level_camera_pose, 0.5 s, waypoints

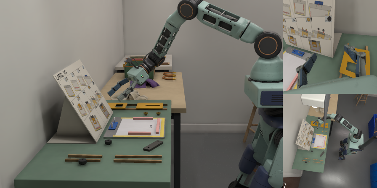R -135 428 1803, -73 58 -36, -44 0 90, 109. Base. Camera 514, 0 23 97, 100 2 0
R466607701427558464456500590109 B500500500

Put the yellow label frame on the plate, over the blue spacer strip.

R456611725420560505506500600114
